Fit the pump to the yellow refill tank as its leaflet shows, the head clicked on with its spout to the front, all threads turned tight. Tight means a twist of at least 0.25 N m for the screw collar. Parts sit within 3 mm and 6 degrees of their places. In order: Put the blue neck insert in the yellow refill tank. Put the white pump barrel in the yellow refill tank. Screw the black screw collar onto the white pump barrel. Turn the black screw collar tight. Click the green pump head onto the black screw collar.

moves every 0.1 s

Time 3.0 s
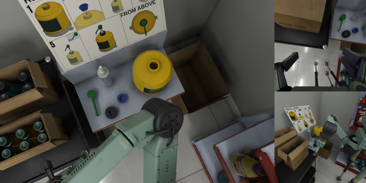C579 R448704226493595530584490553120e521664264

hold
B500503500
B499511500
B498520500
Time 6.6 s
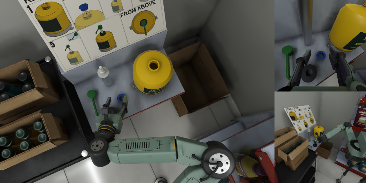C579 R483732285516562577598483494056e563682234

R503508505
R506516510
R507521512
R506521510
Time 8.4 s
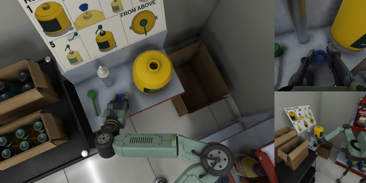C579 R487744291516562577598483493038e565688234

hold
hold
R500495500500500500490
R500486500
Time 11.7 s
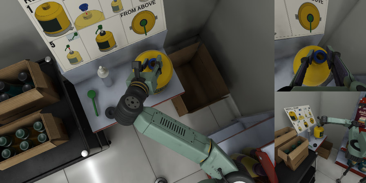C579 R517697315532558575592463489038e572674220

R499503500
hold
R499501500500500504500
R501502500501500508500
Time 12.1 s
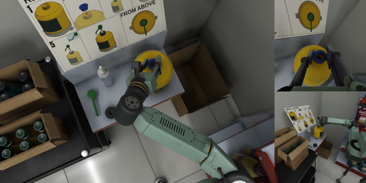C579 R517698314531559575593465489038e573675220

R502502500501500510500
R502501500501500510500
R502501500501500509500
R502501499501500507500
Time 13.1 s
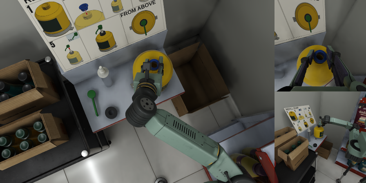C579 R518699314520562576598483488038e577682216

R500503500500500500512
R500502500
hold
hold
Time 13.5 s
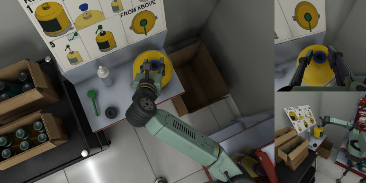C579 R518700314520562576598483488050e578683216

hold
hold
R499494494
R496488487500499500500
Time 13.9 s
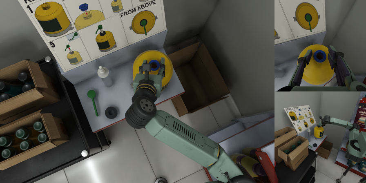C579 R518698313520562576598483489050e578682216

R483488481500496502500
R469492480501493504497
R459497481502491505500
R454502484502490505495
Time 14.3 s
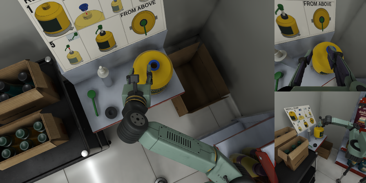C579 R504695304508561579599489499046e577682216

R452504484501489506500
R452504484501489506500
R456503486502490506500
R459503487502490505500
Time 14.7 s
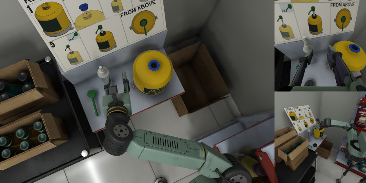C579 R486696298492559580599496512044e574685223

R467503489501492504500
R478502492501494503497
R490501496
hold
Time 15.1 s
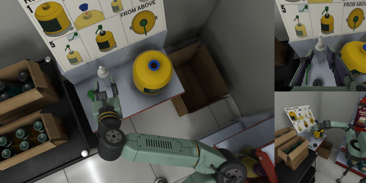C579 R475697295483557580598500521041e571686227

hold
hold
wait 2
R498501509
R496503517
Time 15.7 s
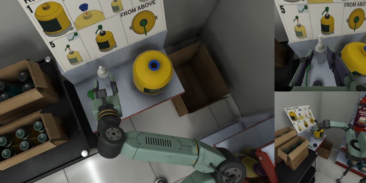C579 R475697297483557580598500521041e571686227

R495505521
R495505523
R496504520
R497503514
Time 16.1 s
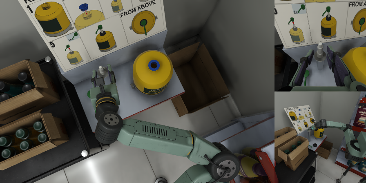C579 R473700306483557580598500521041e567688231

R499501506
R500500502
hold
hold
R500500500500500500471
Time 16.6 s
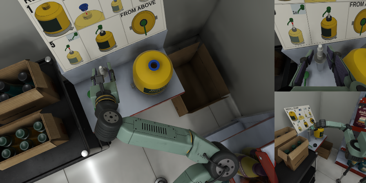C579 R473700307483557580598500521041e567688232

hold
hold
hold
hold
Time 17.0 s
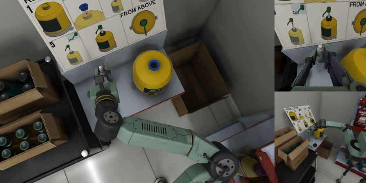C579 R473700307483557580598500521019e567688232

hold
hold
hold
R500498500
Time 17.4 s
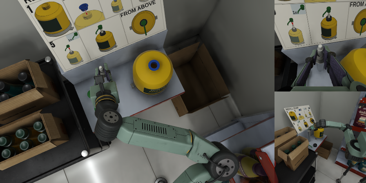C579 R473700307483557580598500521019e567688232

R500490499500500500490
R500480499
R500471500e497482498
R500462501
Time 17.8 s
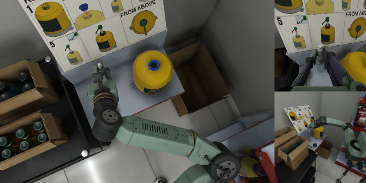C579 R473692307483557580598500521019e566683232

R500453500
R500448500
R499447500
R499446500
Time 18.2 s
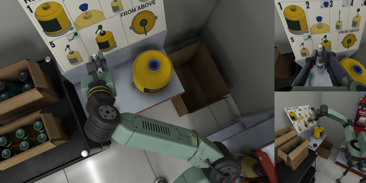C579 R473670307482557580598500521019e561672232

R500446500
R503449500501501500500e482486508
R516457502501504500500e489493506
R532470505500507500500
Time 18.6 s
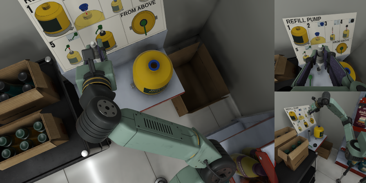C579 R477647308485557581598500518019e555665233

R546484507500510500500
R552495507501512500500
R554500508501512500500
R554500507500512500500
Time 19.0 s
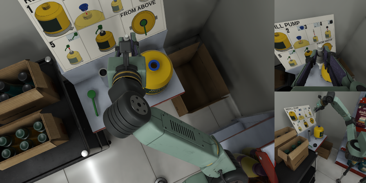C579 R500644311499557582600500501019e562664226

R553501506500511500500
R547505506500510500500
R534511505500507500500
R518514502
